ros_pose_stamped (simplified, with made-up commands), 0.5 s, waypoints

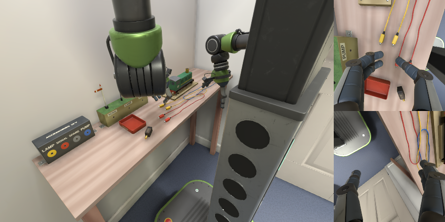R 177 -243 84, 28 -17 -94, 89 -32 32, 126, tips 0 -75 146, 12 74 147, -12 74 147. L 341 -46 84, 18 -13 -97, -98 -15 -16, 26, tips 0 22 146, 12 -21 147, -12 -21 147. Base. Camera -183 396 464, 62 -56 -55, -69 -72 -5
right_pose: {position: {x: 0.1774, y: -0.2428, z: 0.0839}, orientation: {x: 0.809, y: 0.564, z: 0.068, w: 0.153}}
right_gripper: {position: 0.1261}
right_thumb: {thumb_x: 0.0000, thumb_y: -0.0749, thumb_z: 0.1456}
right_index: {index_x: 0.0115, index_y: 0.0737, index_z: 0.1467}
right_middle: {middle_x: -0.0115, middle_y: 0.0737, middle_z: 0.1467}
left_pose: {position: {x: 0.3406, y: -0.0463, z: 0.0837}, orientation: {x: -0.750, y: 0.652, z: -0.113, w: 0.011}}
left_gripper: {position: 0.0263}
left_thumb: {thumb_x: 0.0000, thumb_y: 0.0224, thumb_z: 0.1457}
left_index: {index_x: 0.0115, index_y: -0.0211, index_z: 0.1466}
left_middle: {middle_x: -0.0115, middle_y: -0.0211, middle_z: 0.1466}
base: {forward: 0.0000, left: 0.0000, turn_left: 0.000}

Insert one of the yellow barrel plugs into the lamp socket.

right_pose: {position: {x: 0.1776, y: -0.2432, z: 0.0837}, orientation: {x: 0.809, y: 0.564, z: 0.068, w: 0.153}}
right_index: {index_x: 0.0115, index_y: 0.0736, index_z: 0.1467}
right_middle: {middle_x: -0.0115, middle_y: 0.0736, middle_z: 0.1467}
left_pose: {position: {x: 0.3418, y: -0.1059, z: 0.0599}, orientation: {x: -0.677, y: 0.733, z: -0.068, w: 0.009}}
left_gripper: {position: 0.0261}
left_thumb: {thumb_x: 0.0000, thumb_y: 0.0226, thumb_z: 0.1457}
left_index: {index_x: 0.0115, index_y: -0.0209, index_z: 0.1468}
left_middle: {middle_x: -0.0115, middle_y: -0.0209, middle_z: 0.1468}
base: {forward: 0.0000, left: 0.0001, turn_left: 0.000}
